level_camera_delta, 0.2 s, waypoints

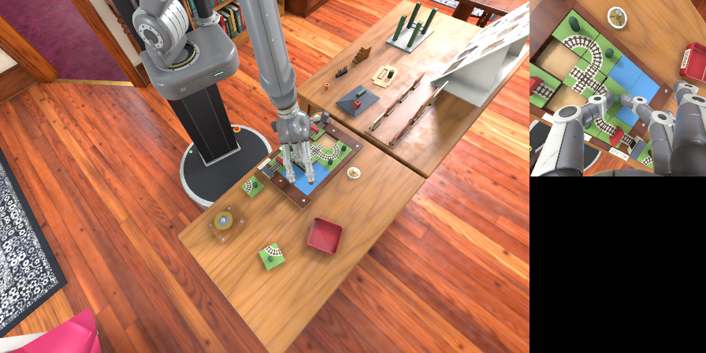R 67 690 416, 27 92 -27, -20 -22 -96, 9, tips 0 -19 175, 30 100 174, 0 14 177, -30 95 176. Base. Camera 753, -8 89 45, 100 9 0

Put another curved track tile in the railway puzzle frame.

R500504498504495501491t500510496i500500500m500484493r500500500 B500500500
